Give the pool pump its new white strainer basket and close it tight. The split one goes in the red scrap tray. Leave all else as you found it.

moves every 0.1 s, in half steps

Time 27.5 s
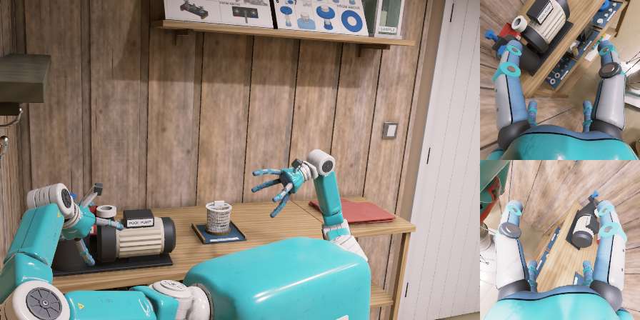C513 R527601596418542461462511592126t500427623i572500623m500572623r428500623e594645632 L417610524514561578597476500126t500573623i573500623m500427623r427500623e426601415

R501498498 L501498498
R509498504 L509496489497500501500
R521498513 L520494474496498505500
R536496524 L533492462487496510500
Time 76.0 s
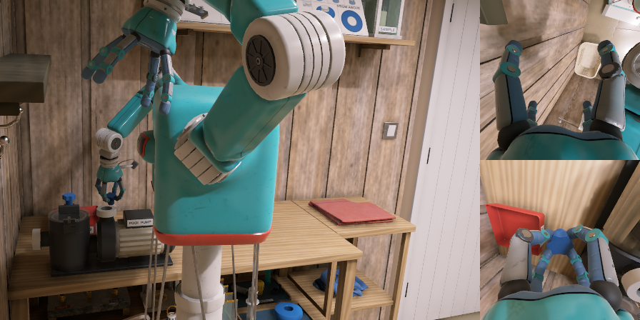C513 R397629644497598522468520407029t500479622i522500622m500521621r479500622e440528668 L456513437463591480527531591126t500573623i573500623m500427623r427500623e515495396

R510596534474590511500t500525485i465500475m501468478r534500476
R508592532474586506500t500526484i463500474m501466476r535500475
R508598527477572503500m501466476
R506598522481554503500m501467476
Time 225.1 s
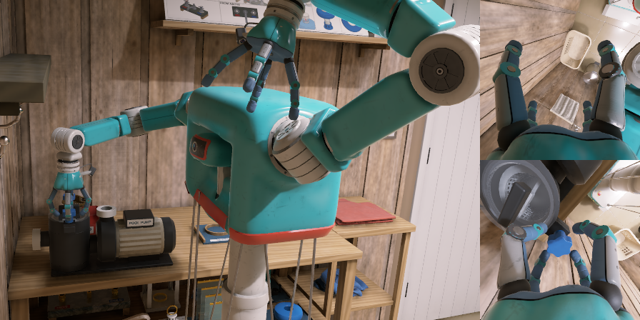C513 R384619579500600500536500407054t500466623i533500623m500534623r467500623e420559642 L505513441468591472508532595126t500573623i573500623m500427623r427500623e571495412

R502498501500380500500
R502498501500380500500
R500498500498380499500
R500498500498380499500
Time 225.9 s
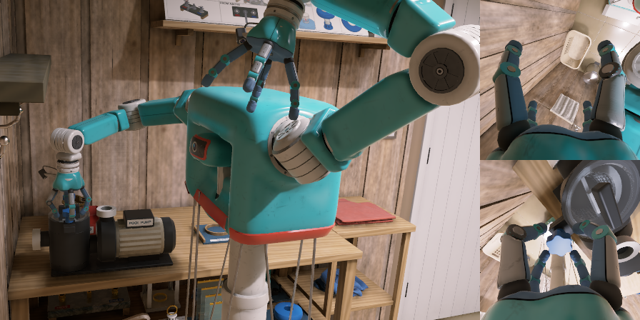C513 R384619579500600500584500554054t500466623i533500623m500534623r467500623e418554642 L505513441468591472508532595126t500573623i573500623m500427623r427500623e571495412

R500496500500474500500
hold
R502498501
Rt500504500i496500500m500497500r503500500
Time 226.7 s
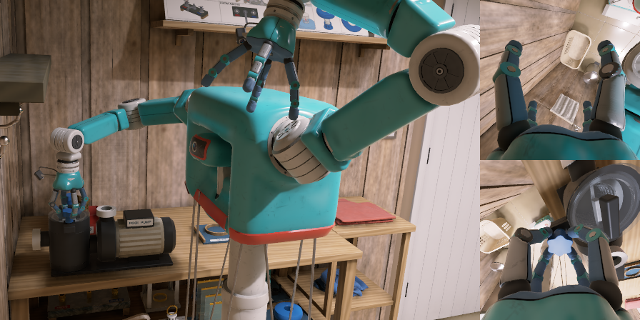C513 R384619579500600500578500563035t500475624i524500623m500524623r477500623e418554642 L505513441468591472508532595126t500573623i573500623m500427623r427500623e571495412

R502498501t500517490i476500486m500478487r522500487
R502498501500506500500t500524486i468500478m500471480r529500480
R502496501500534500500t500521489i472500483m500475485r525500485
R502494501499566502500t500519490i474500485m500477487r523500487
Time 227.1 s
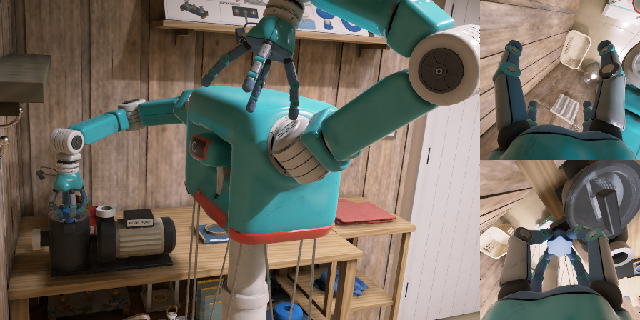C513 R384619579500600500587500549030t500477622i522500622m500520621r479500621e418554642 L505513441468591472508532595126t500573623i573500623m500427623r427500623e571495412

R502494501500590500500
R502494501500604500500t500520489i472500483m500475485r525500485
R501496503502612501500t500523487i469500480m500472482r529500482
R501494503502612501500t500526484i466500476m500469478r532500478
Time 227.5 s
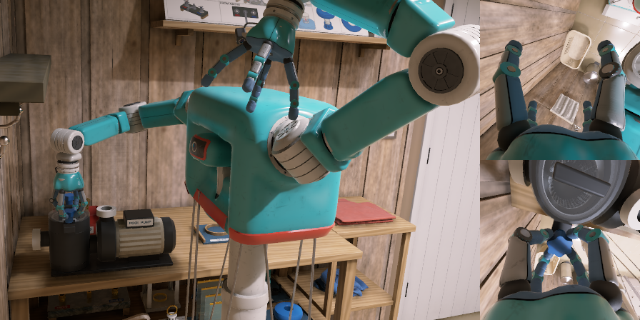C513 R384619578500600500596500474030t500477622i522500621m500520621r479500621e419556642 L505513441468591472508532595126t500573623i573500623m500427623r427500623e571495412

R501494503500612500500t500527483i464500474m500467476r533500476
R501494503500612500500
R503494503502612501500
R503494503502612501500
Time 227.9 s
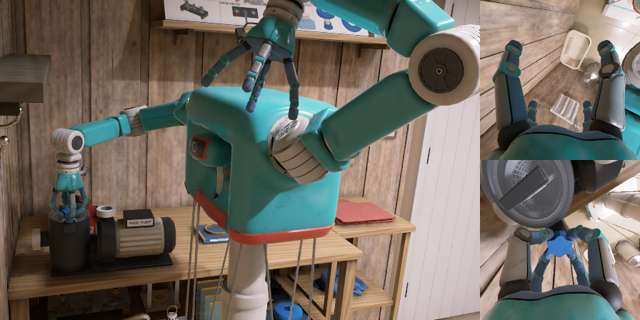C513 R384619578500600500554500416029t500478621i522500621m500520621r479500621e420559642 L505513441468591472508532595126t500573623i573500623m500427623r427500623e571495412

R503494503500612500500
R503494503500612500500e503508499
R503494503503612499500
R503494503503612499500
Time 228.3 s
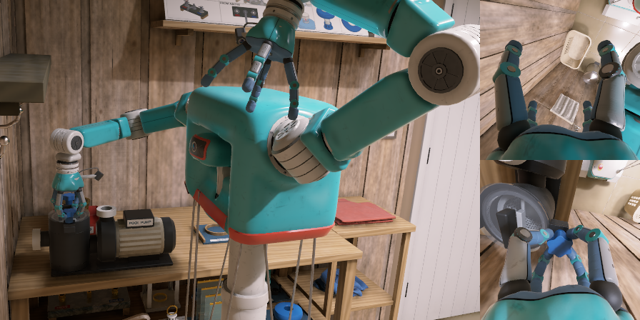C513 R383619578500600500465500406029t500478621i522500621m500520621r479500621e421562641 L505513441468591472508532595126t500573623i573500623m500427623r427500623e571495412

R503494503500612500500
R503494503500614500500
R504494502502612501500
R504494502502612501500
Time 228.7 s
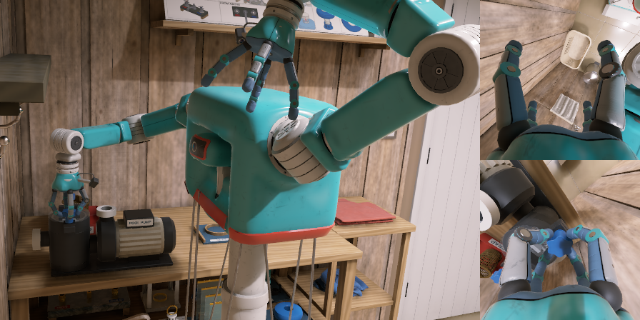C513 R383620579500600500407500464029t500478621i522500621m500520621r480500621e422566641 L505513441468591472508532595126t500573623i573500623m500427623r427500623e571495412

R504494502500612500500
R504494502500612500500
R504494502500612500500
R504494502500612500500
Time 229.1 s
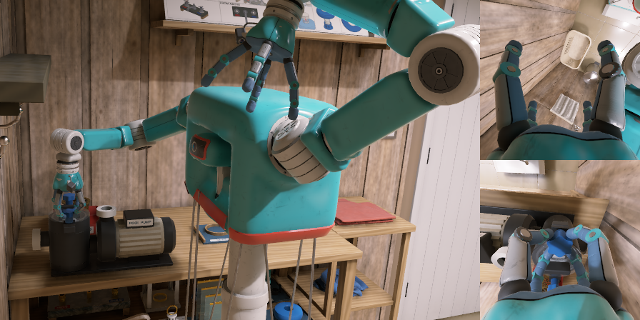C513 R384620579500600500410500544029t500478621i522500621m500520621r480500621e424571640 L505513441468591472508532595126t500573623i573500623m500427623r427500623e571495412

R504494502500612500500e505518493
R502494501500612500500
R502494501500612500500
R502494501502606501500t500524486i467499477m500470481r530499480
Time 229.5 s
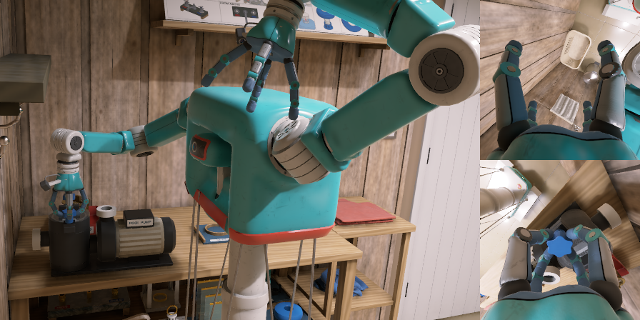C513 R384620579500600500472500596029t500478621i522500621m500520621r480500621e425575638 L505513441468591472508532595126t500573623i573500623m500427623r427500623e571495413

R502494501502566501500t500518490i473499484m500477487r523499487
R502494501500524500500t500518491i474499485m500478488r523499488
Ri474499484r523499487
Ri474499485r523499487
Rt500514493i479499489m500483491r518499491
Rt500505498i492500497m500494498r507500498
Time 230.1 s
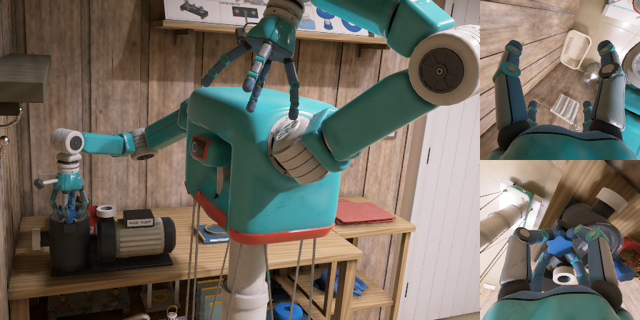C513 R384620579500600500492500600030t500477622i522500622m500521621r479500621e426578637 L505513441468591472508532595126t500573623i573500623m500427623r427500623e571495413

R502494501500498500500t500499500i501500500m500501500r499500500
R500494500500494500500t500498500i502500500m500502500r498500500
R500496500500484500500t500497500i502500500m500503500r497500500
R502496501500456500500t500497500i503500500m500503500r497500500
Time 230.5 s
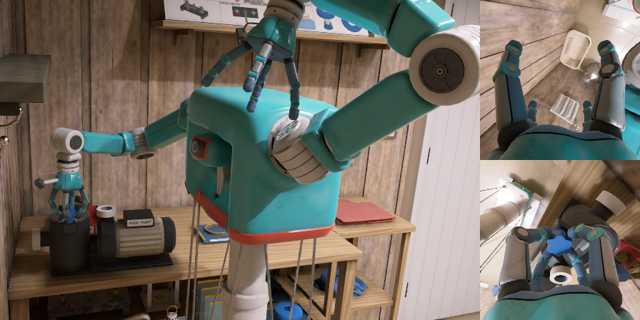C513 R384619579500600500482500598037t500473622i525500622m500524621r476500622e426577637 L505513441468591472508532595126t500573623i573500623m500427623r427500623e571495413

R502498501500428500500t500493501i507500501m500509501r492500501
R502498501498404499500t500493501i507500501r492500501
R500498500498388499500t500496501i506500501m500507501r493500501
R501498498500380500500t500498500
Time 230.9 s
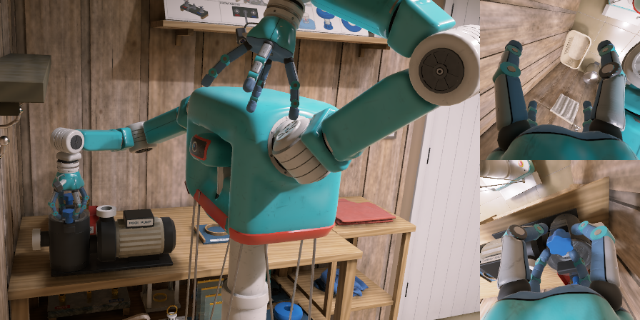C513 R384619579500600500420500560052t500467623i532500623m500532622r468500623e424573639 L505513441468591472508532595126t500573623i573500623m500427623r427500623e571495413

R502498501500380500500m500502501
R502498501500380500500
R502498501500380500500i501500500
R503498499498380499500
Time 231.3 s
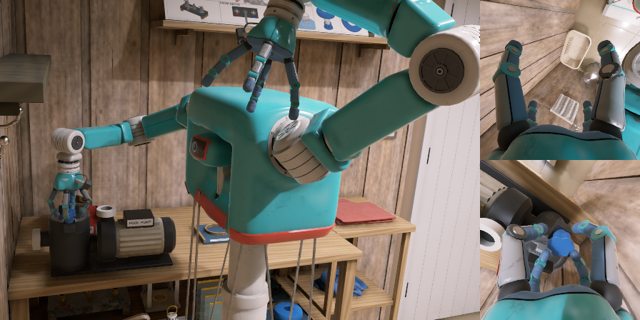C513 R384619579500600500401500486054t500466623i533500623m500534623r467500623e422567641 L505513441468591472508532595126t500573623i573500623m500427623r427500623e571495412

R500498500498380499500r499500500
R500498500500380500500
R500496500500380500500
R502498501500380500500
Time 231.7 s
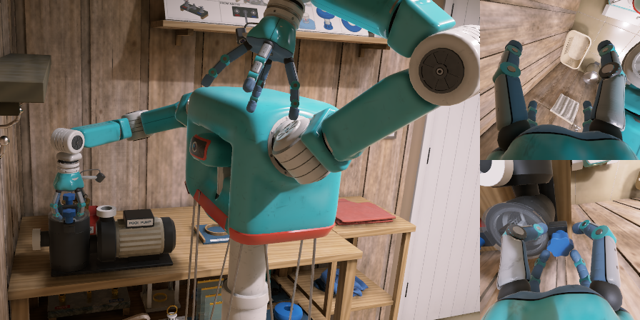C513 R384619579500600500449500414054t500466623i533500623m500534623r467500623e421563641 L505513441468591472508532595126t500573623i573500623m500427623r427500623e571495413

R502498501500380500500
R502498501500380500500
R501498498500380500500
R500496500500380500500
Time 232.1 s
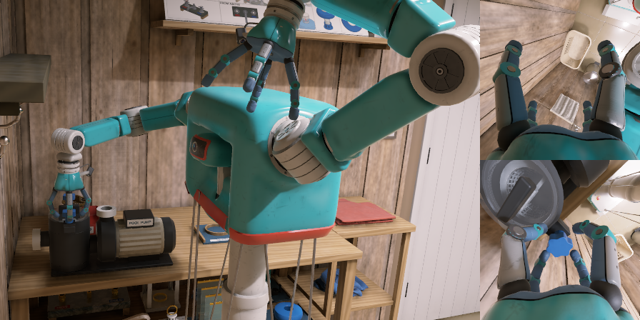C513 R384619579500600500546500411054t500466623i533500623m500534623r466500623e420560642 L505513441468591472508532595126t500573623i573500623m500427623r427500623e571495413

R500496500498380499500
R502498501498380499500
R502498501500380500500
R502498501500380500500
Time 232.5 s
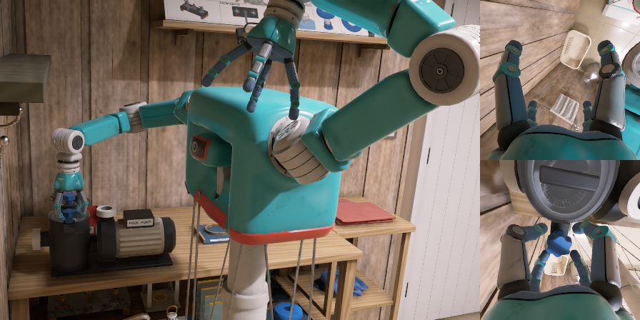C513 R384619579500600500598500480054t500466623i533500623m500534623r466500623e419557642 L505513441468591472508532595126t500573623i573500623m500427623r427500623e571495413

R500498500500380500500
R502498501500378500500
R500496500498388499500
R500496500498430499500
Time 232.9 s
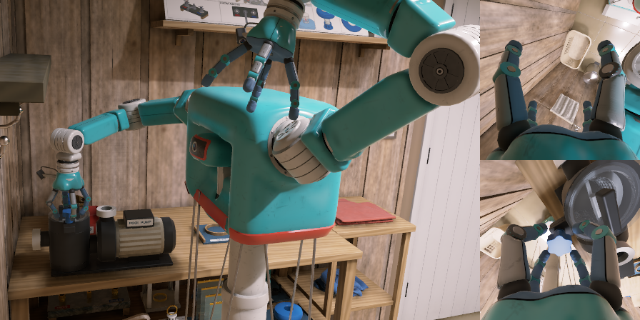C513 R384619579500600500581500559054t500466623i533500623m500534623r466500623e418554642 L505513441468591472508532595126t500573623i573500623m500427623r427500623e571495413

R502498501500474500500
hold
hold
Rt500504500i496500500m500496500r503500500
Rt500511500i488500500m500488500r511500500
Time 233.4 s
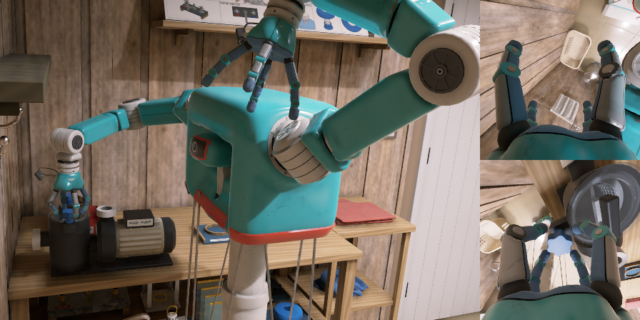C513 R384619579500600500578500563052t500467623i533500623m500533623r467500623e418554642 L505513441468591472508532595126t500573623i573500623m500427623r427500623e571495413

Rt500511500i488500500m500488500r511500500
Rt500510500i493500500m500494500r511500500
Rt500499500i495500500m500494500r505500500
Rt500502499i497500499m500497499r501500500
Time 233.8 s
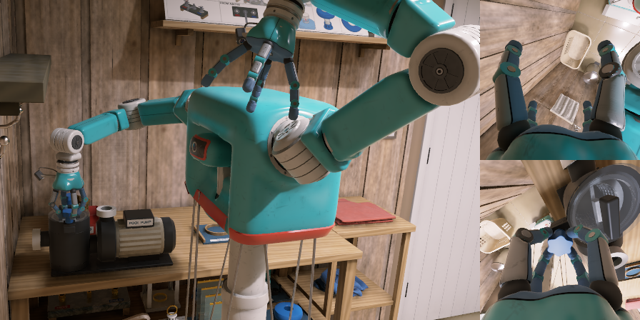C513 R384619579500600500578500563035t500474624i524500624m500523624r477500623e418554642 L505513441468591472508532595126t500573623i573500623m500427623r427500623e571495413

Rt500513494i482500492m500481492r515500493
Rt500524488i469500481m500470481r528500483
R502498501500506500500t500527485i465500476m500466477r533500478
R502498501500534500500t500521490i472500484m500473484r525500486
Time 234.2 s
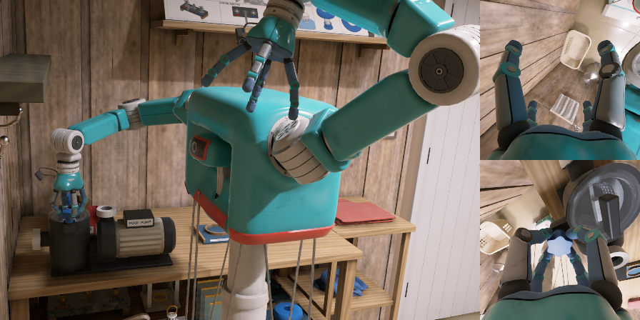C513 R384619579500600500581500559030t500477623i521500623m500521622r479500622e418554642 L505513441468591472508532595126t500573623i573500623m500427623r427500623e571495413

R502496501500566500500t500518491i476500487m500477487r522500488
R502496501500590500500
R500496500502604501500t500519491i474500486m500475486r523500487
R500496500502610501500i475500487m500476487r522500488
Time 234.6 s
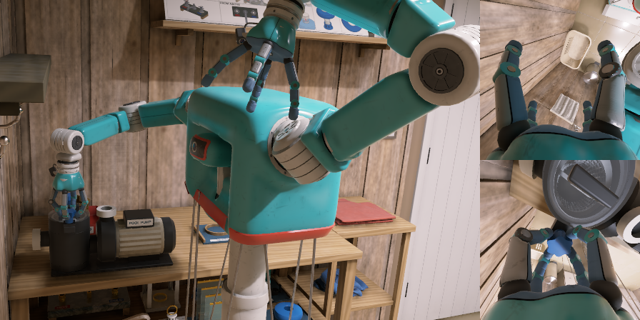C513 R384619579500600500600500494031t500477623i522500623m500521623r479500622e419556642 L505513441468591472508532595126t500573623i573500623m500427623r427500623e571495413

R502496501500612500500
R502496501500612500500t500518491
R501496503502612501500t500520491i474499486m500475486r524499487
R501496503502612501500t500522489i471499482m500472483r527499484
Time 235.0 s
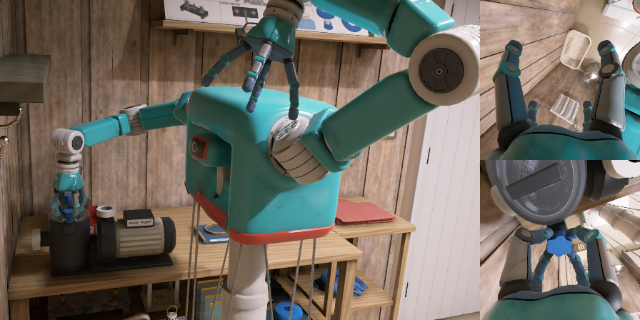C513 R384619578500600500570500429031t500477623i521500623m500521623r479500622e420559642 L505513441468591472508532595126t500573623i573500623m500427623r427500623e571495413

R501496503500612500500t500524487i468499480m500469480r530499482e503508499
R501496503500612500500t500525486i467499478m500468478r531499480
R501496503500612500500t500524487i468499479m500468479r530499481
R503496503502612501500i468499479r530499481
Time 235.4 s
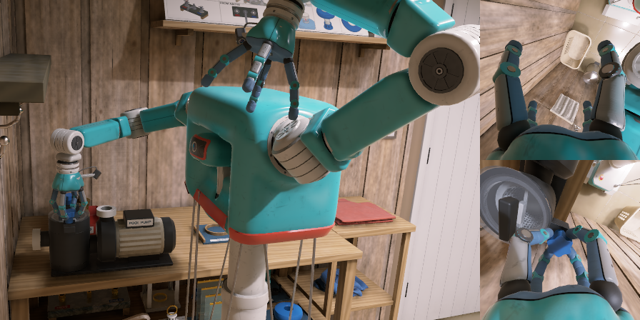C513 R384619578500600500485500401030t500477623i521500623m500521623r479500622e420561641 L505513441468591472508532595126t500573623i573500623m500427623r427500623e571495412

R503496503502614501500i468499480m500469480
R503496503500612500500
R503496503500612500500
R504496502500612500500t500523487i469499480r529499482
